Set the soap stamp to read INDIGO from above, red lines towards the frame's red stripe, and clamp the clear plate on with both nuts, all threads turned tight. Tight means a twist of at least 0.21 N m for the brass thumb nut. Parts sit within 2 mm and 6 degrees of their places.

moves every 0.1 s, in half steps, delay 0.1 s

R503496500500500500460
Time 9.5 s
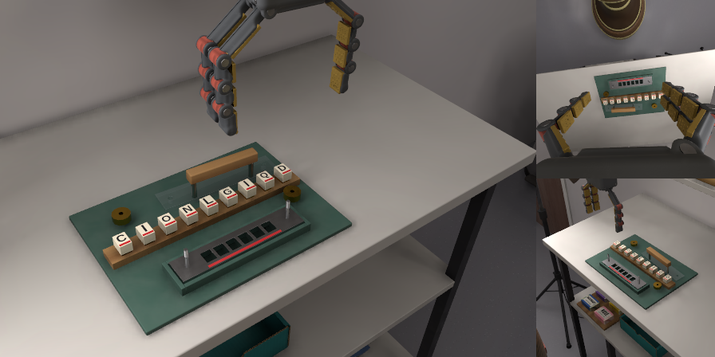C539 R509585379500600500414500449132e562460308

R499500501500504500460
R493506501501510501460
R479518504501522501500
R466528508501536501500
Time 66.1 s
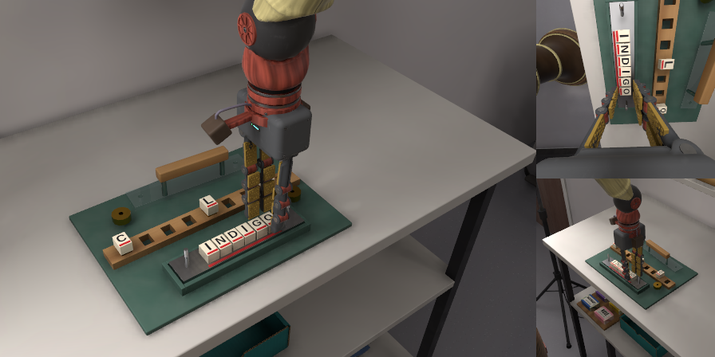C539 R507637396500600500441500581030e543485342

R477440523507502504500
R457458537511502509500
R436478555516504510500
R425492566518506513500
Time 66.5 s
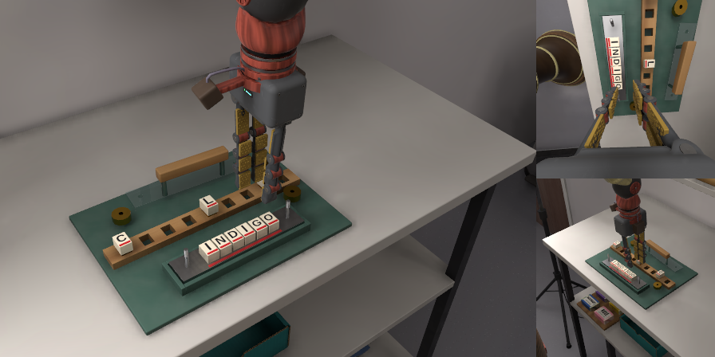C539 R502626401497600505442494581030e544481337

R419498569516506513500
R426496565511504509500
R442496552507504504500
R457498537504504504500
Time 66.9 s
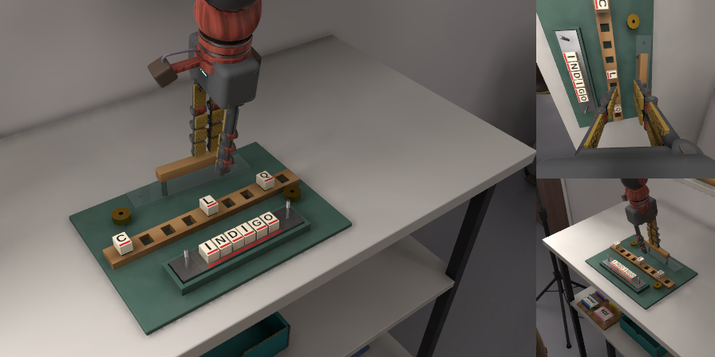C539 R485626415490598515446482582033e538486342

R477506520
R493512507503500503500
R501508501
hold
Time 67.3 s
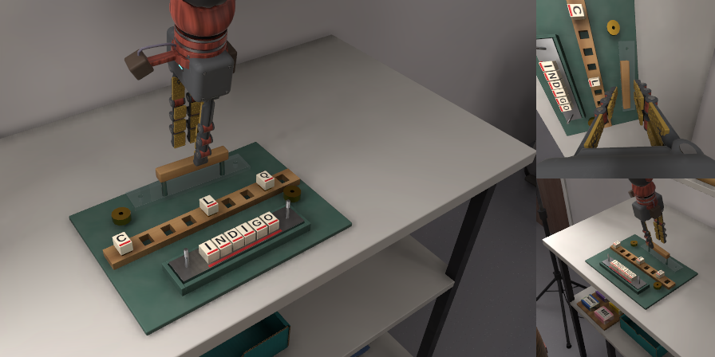C539 R479628420489598517448480583033e535489345

hold
hold
R503504500
R501510501
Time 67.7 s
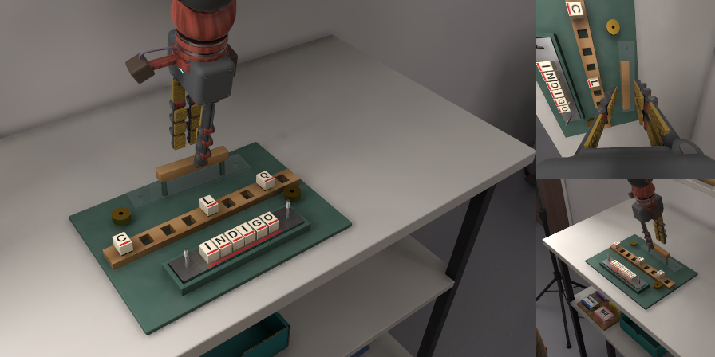C539 R479628420489598518448479583033e535490345

R501522504
R500526506
R501524504
R501514501
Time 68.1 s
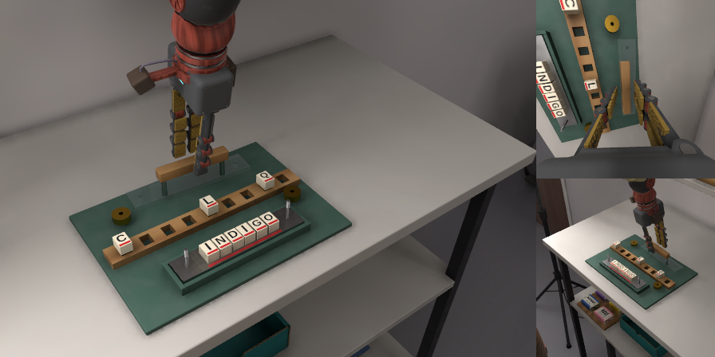C539 R479634421489598517448479583033e533493347

R503504500
hold
hold
R501496499500500500475
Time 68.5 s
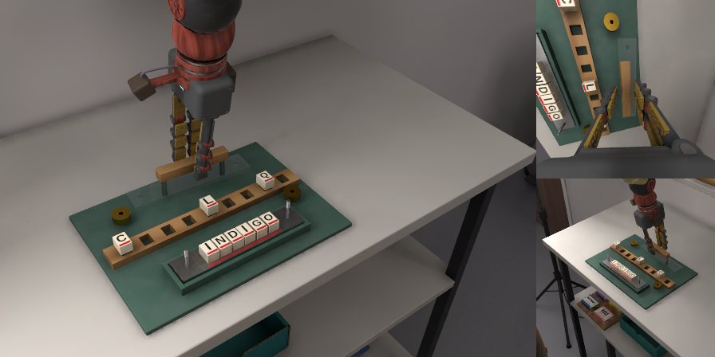C539 R479635421489598517448479583034e532494348

R501498499
hold
R503498500
hold
hold
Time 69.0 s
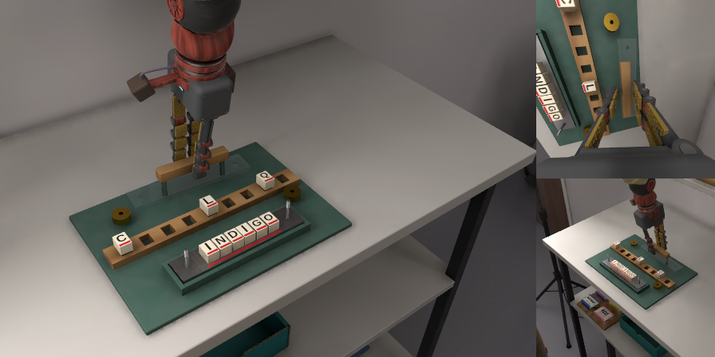C539 R478635421489598517448479583025e532494348

hold
hold
hold
hold
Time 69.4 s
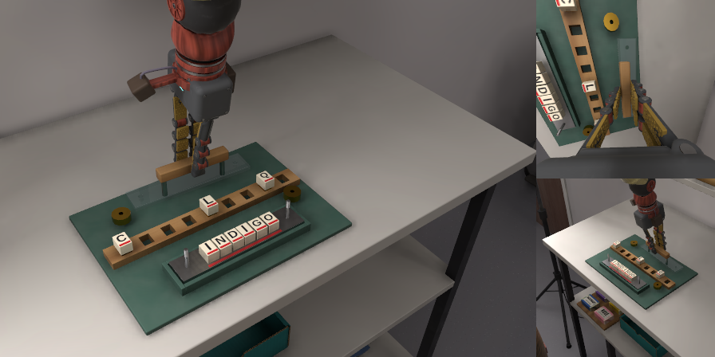C539 R479636421489598517448479583019e532494348

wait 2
R503484497
R506470494
R509448492
R511434486
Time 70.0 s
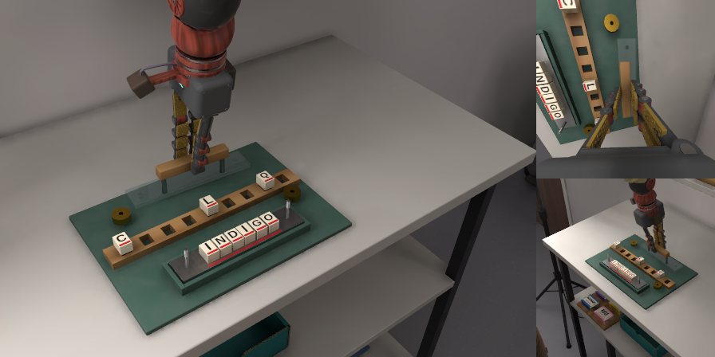C539 R479633421489598518448479583019e533492347

R510434484500490500500
R510448484499476499500
R514468480497450497500
R514478477497428497500
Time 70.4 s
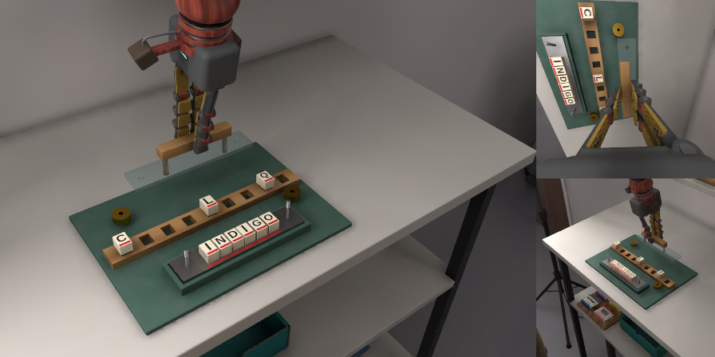C539 R480621418488598517441479578019e537485342

R517488472497412497500
R518492470497404497500
R518494470499400496500
R517496469500400494500
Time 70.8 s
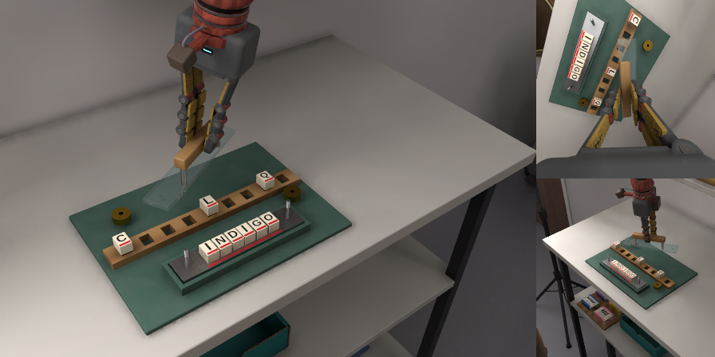C539 R483619413483598506407482532019e541483341

R517498469500400494500
R518498470500400494500
R518498473501402496500
R518498473503402497500
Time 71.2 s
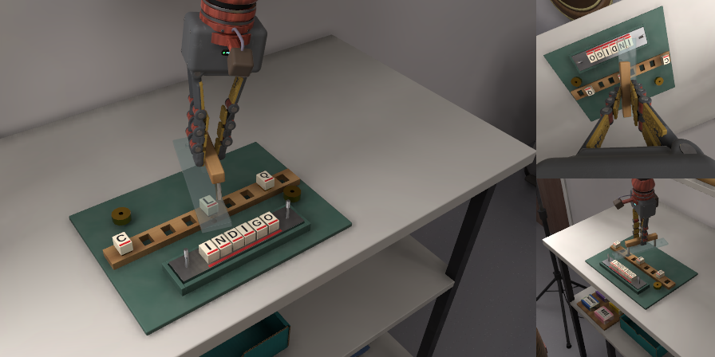C539 R486619407487599494409486462019e542484342

R518496470504400496500
R518496470504400496500
R517496472504402499500
R518496473504402499500
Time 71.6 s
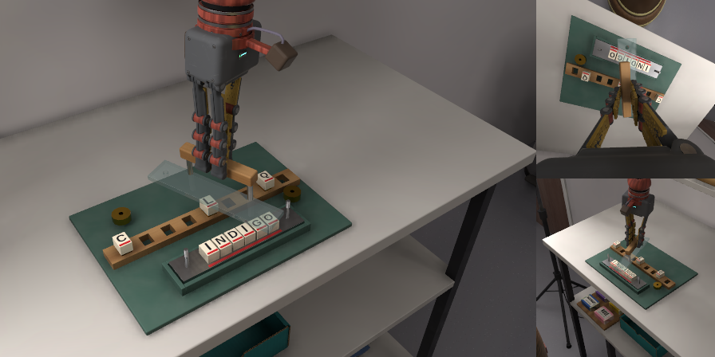C539 R490619401495599490457489411019e541483340

R518494473506402500500
R517496472503404500500
R517498475503416500500
R514502480503430500500
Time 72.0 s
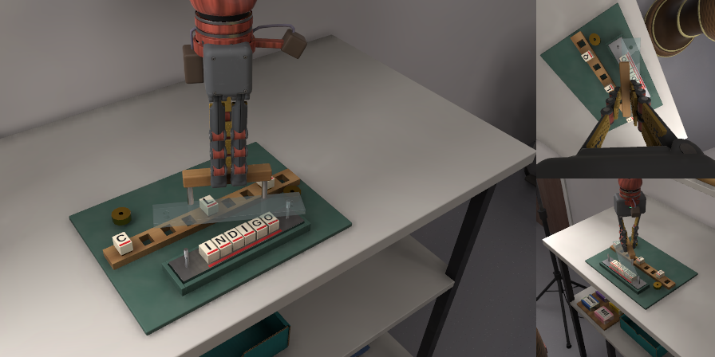C539 R493619395502600492525492404017e541481336

R509506486501454501500
R506508494500476500500
R504506499
hold
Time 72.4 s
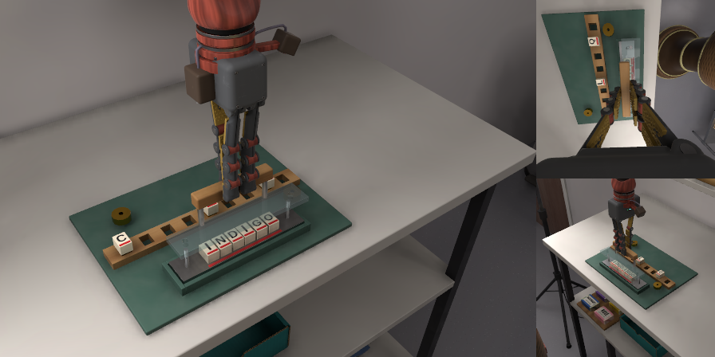C539 R495621392504600495558493419017e541481334

R501496499501500501500
hold
hold
hold
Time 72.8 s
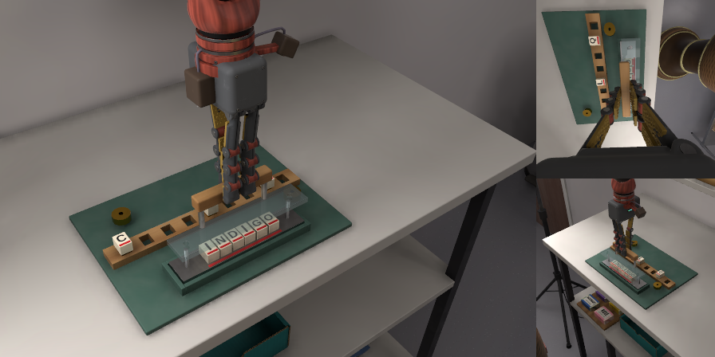C539 R494621392504600495559494419017e541481334

hold
R503496500501500501500
R503498497504500504500
R503500497506500506500
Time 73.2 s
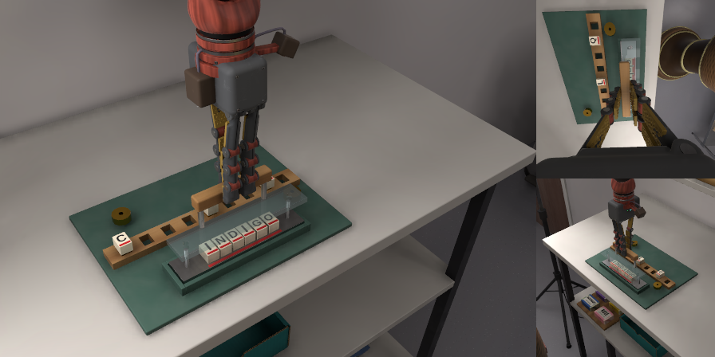C539 R494621392503600496559495419017e541481334

R503504497
R503506500
R501508501
R503512500
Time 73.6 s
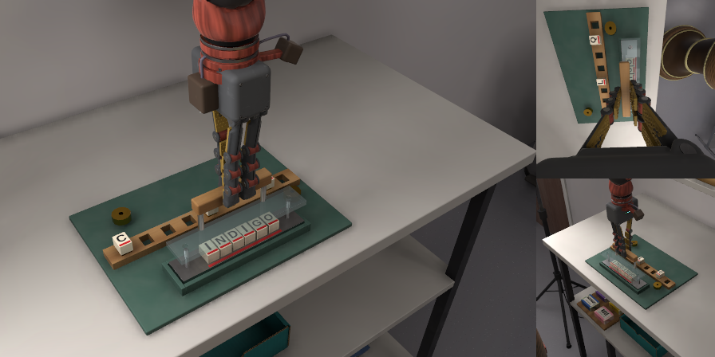C539 R494622392501600498559498419017e541480333

R503512497
R503508497
R504506499
R504506499
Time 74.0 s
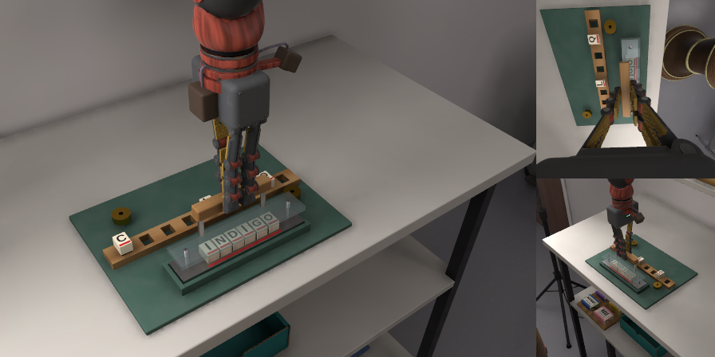C539 R494625392501600498559498419017e541482334

hold
hold
hold
R501500499501500499514
R501498499
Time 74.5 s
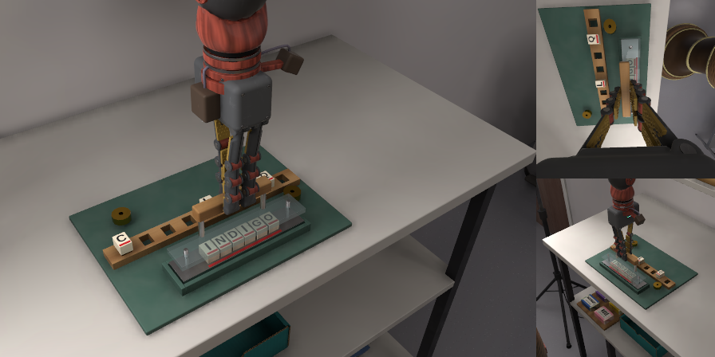C539 R495626392500600498559498419017e541482335

hold
R501494499
R503484497503500500500
R504474499504500501507
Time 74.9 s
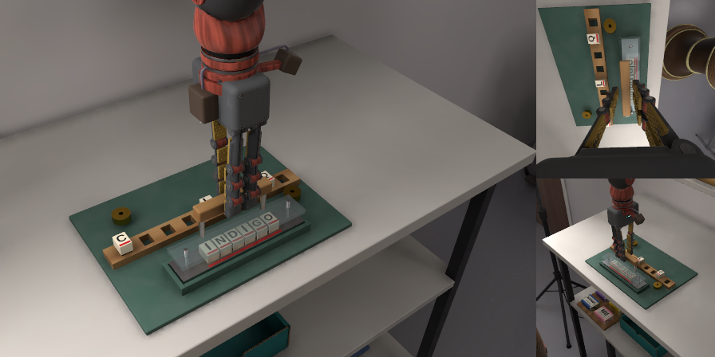C539 R494626392501600498559498419031e540482335

R508468503504496501500
R511468509501486501500
R521478521500470500500
R532490533500452500500
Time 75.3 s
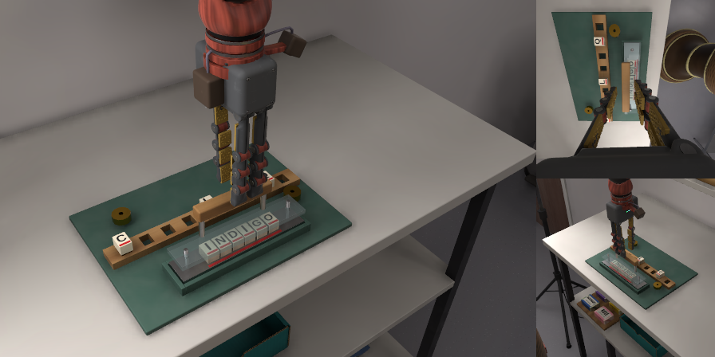C539 R496620393500600500564500423035e543479332

R546496547500432500500
R556498557500418500500
R562500560500410500500
R562506560501408499500
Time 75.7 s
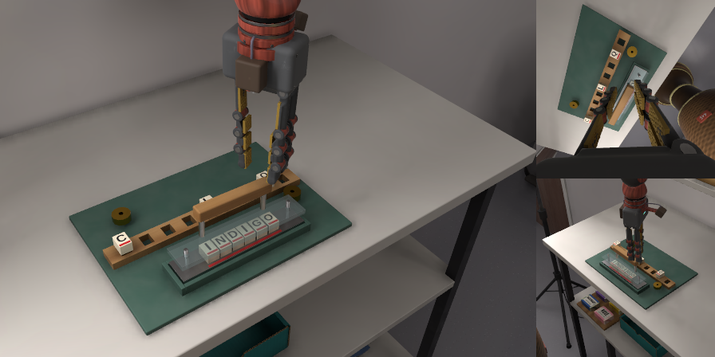C539 R505620404500600499594500465035e547480336

R556524554501416499500
R545542543501432499500
R528558528501456499500
R514564514503478500500
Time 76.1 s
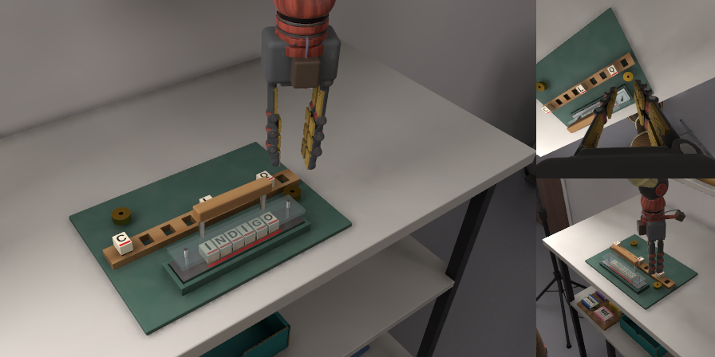C539 R515626414500600499598500519035e550484345

R506552503503492500500
R503532497
R501512496
R501502496500500500500
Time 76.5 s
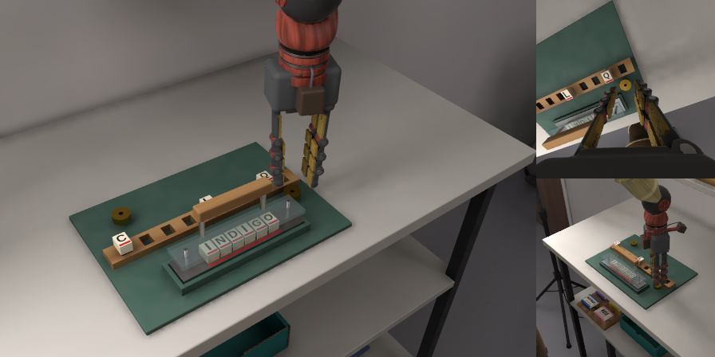C539 R516636416500600500597500525035e548490350

R501498499
hold
hold
hold
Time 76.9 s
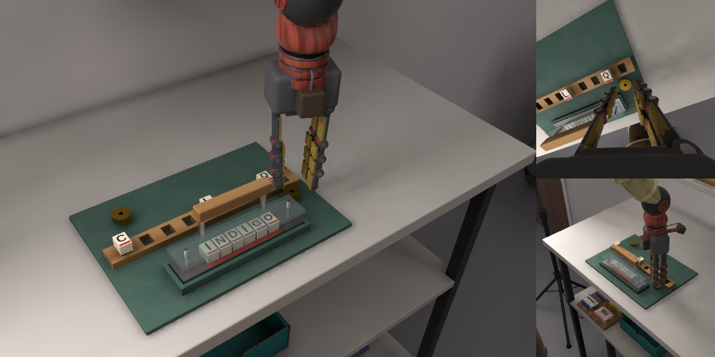C539 R516637416500600500597500525035e548490350

hold
R500496497
hold
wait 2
R503504500
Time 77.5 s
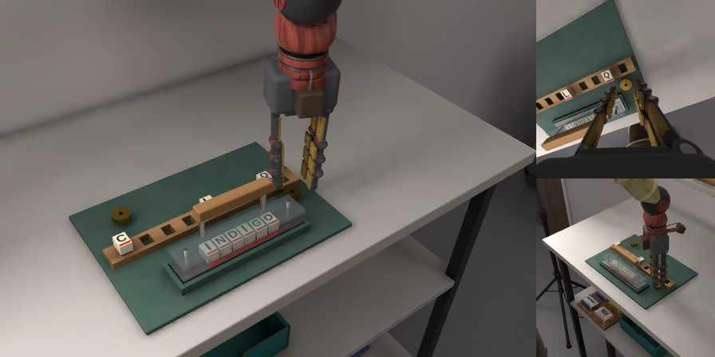C539 R516637415500600500597500525035e548490350

R503512500
R503526500
R501532501
R500528500
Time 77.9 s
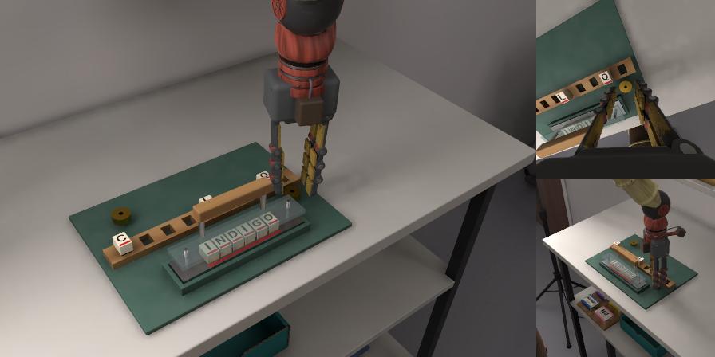C539 R516641415500600500597500525035e547492352

R500516500
R501506499
hold
hold
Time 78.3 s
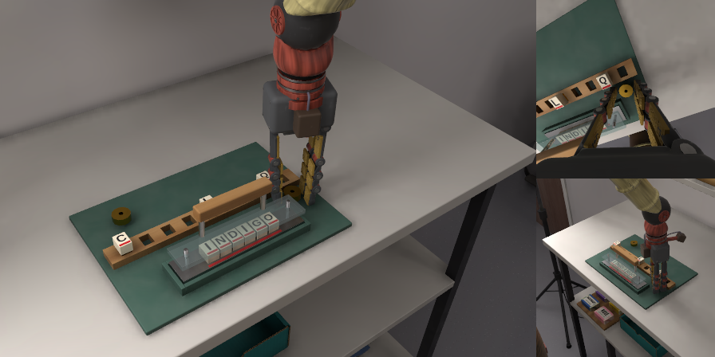C539 R516645416500600500597500525035e546495354

R501496499500500500488
R501498499
hold
hold
hold
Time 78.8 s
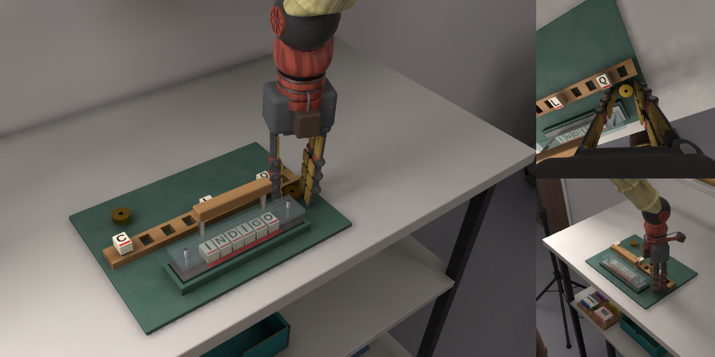C539 R516645416500600500597500525034e546495354

hold
hold
hold
R501498499501500501497
hold
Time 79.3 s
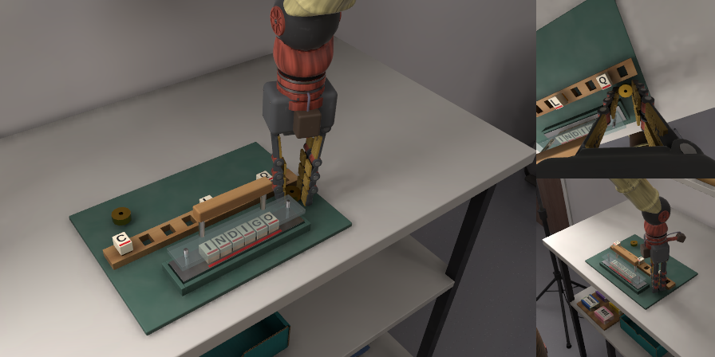C539 R516645416500600500597500525025e546495354

hold
R503486500
R503474500
R501454499
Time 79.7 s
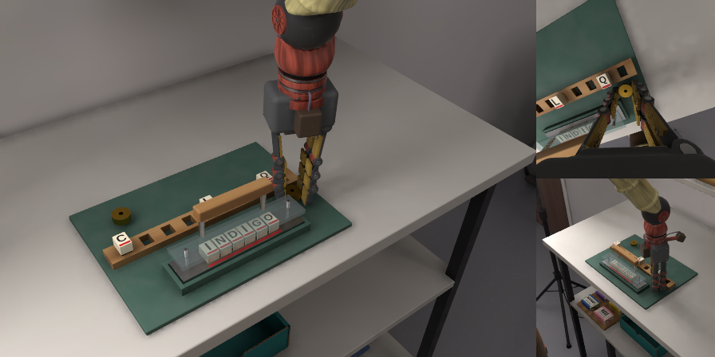C539 R516643416500600500597500525025e546495354

R501444499500502500500
R501448499500514500500
R503464497499528499500
R501478496497552500500
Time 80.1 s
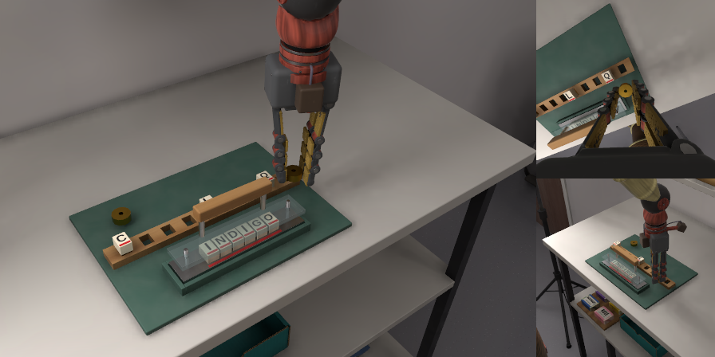C539 R516634416500600501598500519025e548489349

R500482497499572501500
R500484494500588500500
R501486493500594500500
R501488493500596500500
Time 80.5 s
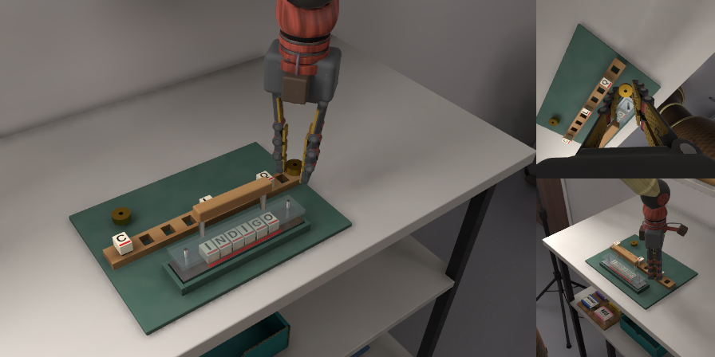C539 R516631415500600500594500465025e549487348

R501490493500596500500
R500492494500598500500
R501492496500598500500
R503492494500596500500
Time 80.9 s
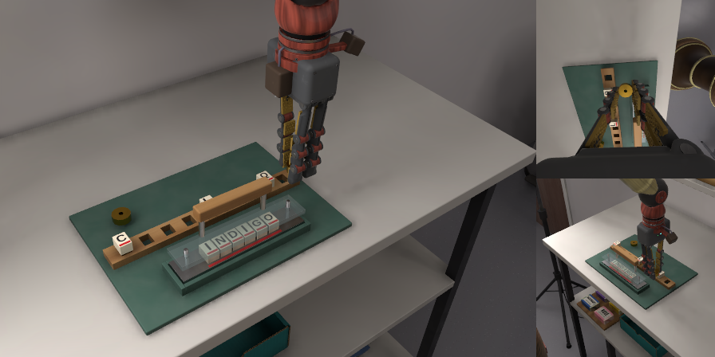C539 R516630414500600500549500413025e549486346

R501492493500596500500
R501494493499598501500
R500496494499598501500
R501496496500596500500
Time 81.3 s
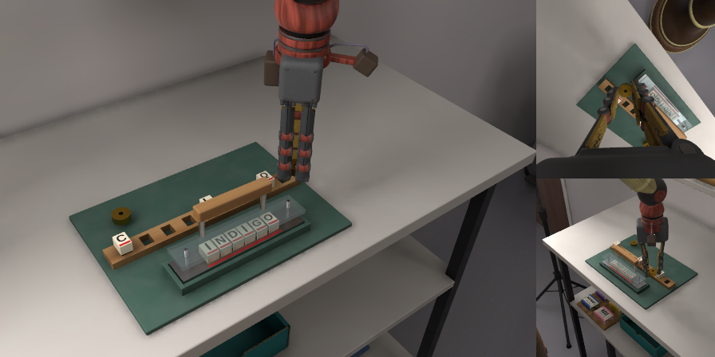C539 R516629413500600500481500402025e549485346

R501496493500596500500
R501494493500598500500
R501494493500598500500
R501494493500596500500
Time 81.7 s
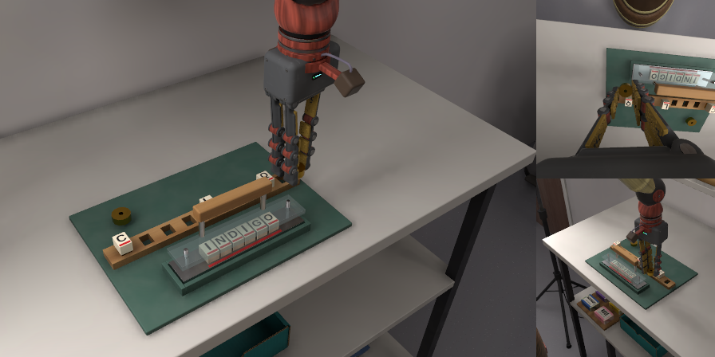C539 R516629412500600500422500437025e549485345

R500494492500596500500
R500494492501598501500
R500494492501598501500
R500496489499598501500
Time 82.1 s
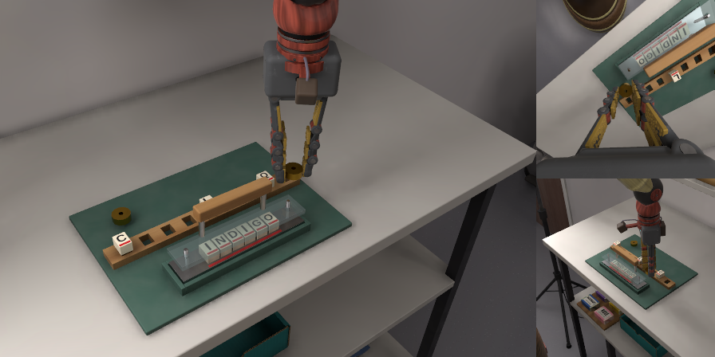C539 R515628410500600500400500503025e549484344

R500496486499594501500
R500498483500586500500
R500498477500574500500
R499500470500564500500
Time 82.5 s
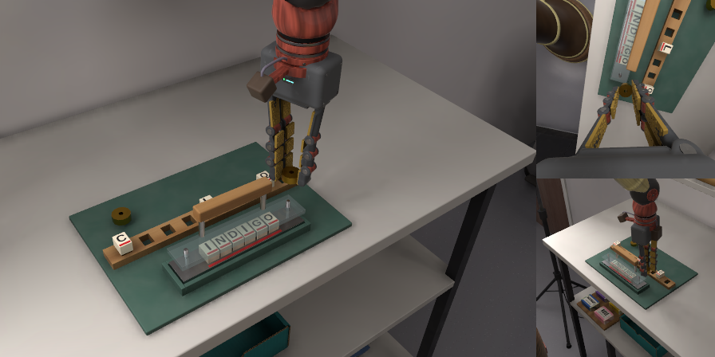C539 R515628408500600500422500563025e549483342

R497502466500554500500
R497508472500536500500
R499512484499518501500
R501510496
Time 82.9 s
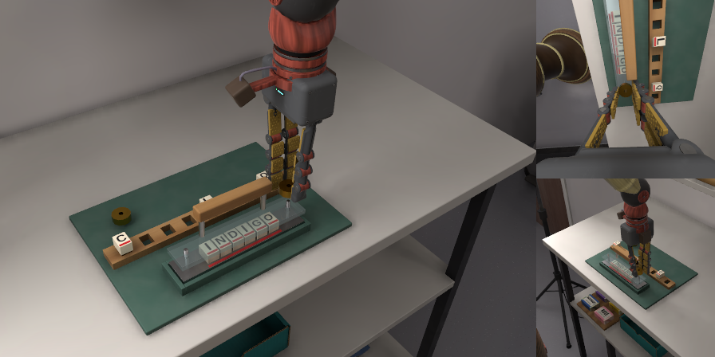C539 R514630402501600500447500585025e549482340

hold
R504496499501500501500
hold
R503496497
